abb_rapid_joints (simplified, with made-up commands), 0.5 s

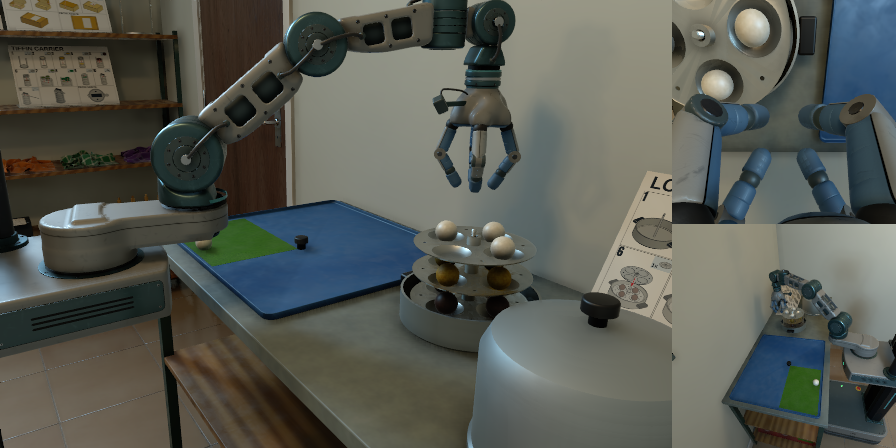R joints 12 14 43 47 0 90 -71, 663 -249 1037, 0 0 -100, 71 70 0, 44, tips 0 -32 157, 32 0 157, 0 32 157, -32 0 157. Torso joints 581. Base. Camera -79 -905 1243, 54 79 -29, 83 -56 1
MoveAbsJ [11.7,14.4,42.5,47.3,0.1,90.2,-70.7], v10, fine, tool0;
g_MoveTo 44.4;
Set_thumb [0.0,-31.7,157.1];
Set_index [31.6,0.0,157.1];
Set_middle [0.0,31.7,157.5];
Set_ring [-31.7,0.0,157.5];
Set_torso [580.8];
Set_base [0.0,0.0,0.0];

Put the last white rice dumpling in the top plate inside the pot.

MoveAbsJ [4.0,-0.1,30.1,73.0,-2.1,77.0,-46.9], v500, fine, tool0;
g_MoveTo 44.5;
Set_index [31.7,0.0,157.1];
Set_middle [0.0,31.8,157.4];
Set_ring [-31.5,0.0,157.5];
Set_torso [581.7];
Set_base [-0.1,0.0,0.0];
